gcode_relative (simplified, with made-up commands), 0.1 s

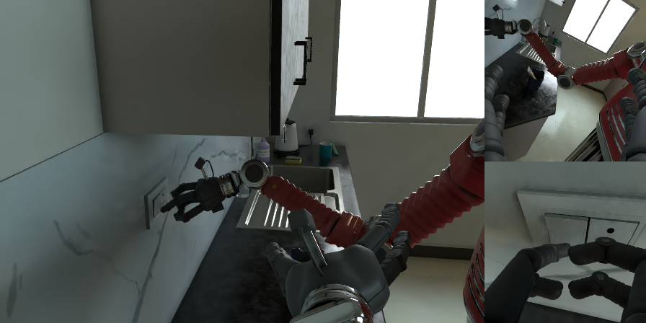R 717 -394 381, 92 20 -34, 21 -98 0, 0, tips 0 0 147, 18 11 108, -18 11 108, -18 -11 108. L 331 88 556, -4 -100 -7, -91 0 41, 126, tips 18 74 147, 18 -74 147, -18 -74 147, -18 74 147. Camera 360 569 799, 16 -95 -28, -99 -17 -1

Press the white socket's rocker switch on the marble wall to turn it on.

T1 G91 G1 X-19.9 Y-3.7 Z7.9
